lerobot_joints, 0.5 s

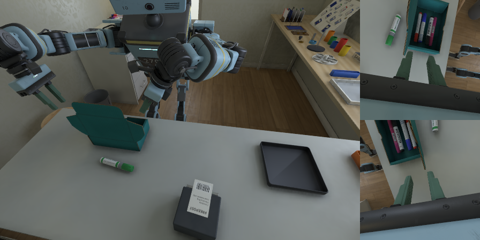R joints 137 30 -79 55 104 -102 -56, 654 -230 986, 0 30 -95, 100 -5 -2, 30. L joints 133 26 -76 66 113 -88 -45, 629 92 992, -1 -53 -85, -100 0 1, 30. Torso joints 280. Base. Camera 1034 291 1359, -69 -13 -71, -17 99 -2
{"right_j1.pos": 136.5, "right_j2.pos": 29.8, "right_j3.pos": -78.6, "right_j4.pos": 55.1, "right_j5.pos": 104.4, "right_j6.pos": -101.7, "right_j7.pos": -56.4, "right_grip.pos": 28, "left_j1.pos": 133.1, "left_j2.pos": 25.8, "left_j3.pos": -75.6, "left_j4.pos": 66.2, "left_j5.pos": 113.5, "left_j6.pos": -87.7, "left_j7.pos": -45.2, "left_grip.pos": 27, "t1.pos": 279.7, "forward.pos": 0.0, "left.pos": 0.0, "turn_left.pos": 0.0}

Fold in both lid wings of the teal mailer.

{"right_j1.pos": 136.6, "right_j2.pos": 26.1, "right_j3.pos": -78.4, "right_j4.pos": 48.7, "right_j5.pos": 103.5, "right_j6.pos": -102.1, "right_j7.pos": -62.4, "right_grip.pos": 28, "left_j1.pos": 128.3, "left_j2.pos": 24.1, "left_j3.pos": -74.4, "left_j4.pos": 56.6, "left_j5.pos": 112.6, "left_j6.pos": -86.6, "left_j7.pos": -55.0, "left_grip.pos": 27, "t1.pos": 279.7, "forward.pos": 0.1, "left.pos": 0.1, "turn_left.pos": 0.0}
